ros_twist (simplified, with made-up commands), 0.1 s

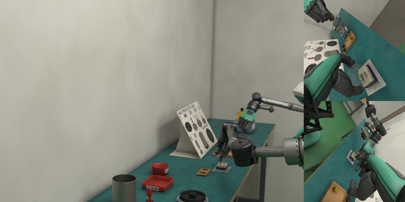R 502 -420 153, 30 8 -95, -11 99 5, 15, tips 17 26 106, 17 68 108, 7 43 74, -10 40 66, -22 39 59. L 552 -190 67, 33 3 -94, -9 100 0, 55, tips 15 -11 124, 24 -81 126, 7 -81 125, -10 -43 56, -22 -42 51. Base. Camera -75 1787 696, 46 -87 -16, -88 -47 1

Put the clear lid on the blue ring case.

right_twist: {linear: {x: 0.000, y: 0.000, z: 0.000}, angular: {x: 0.00, y: 0.00, z: 0.00}}
right_gripper: {position: 0.015}
right_thumb: {thumb_x: 0.000, thumb_y: 0.000, thumb_z: 0.000}
right_index: {index_x: 0.000, index_y: 0.000, index_z: 0.000}
right_middle: {middle_x: 0.000, middle_y: 0.000, middle_z: 0.000}
right_ring: {ring_x: 0.000, ring_y: 0.000, ring_z: 0.000}
right_little: {little_x: 0.000, little_y: 0.000, little_z: 0.000}
left_twist: {linear: {x: -0.004, y: 0.001, z: -0.007}, angular: {x: 0.00, y: 0.00, z: 0.00}}
left_gripper: {position: 0.041}
left_thumb: {thumb_x: 0.000, thumb_y: 0.000, thumb_z: 0.000}
left_index: {index_x: 0.000, index_y: 0.000, index_z: 0.000}
left_middle: {middle_x: 0.000, middle_y: 0.000, middle_z: 0.000}
left_ring: {ring_x: 0.000, ring_y: 0.000, ring_z: 0.000}
left_little: {little_x: 0.000, little_y: 0.000, little_z: 0.000}
cmd_vel: {linear: {x: 0.000, y: 0.000}, angular: {z: 0.00}}
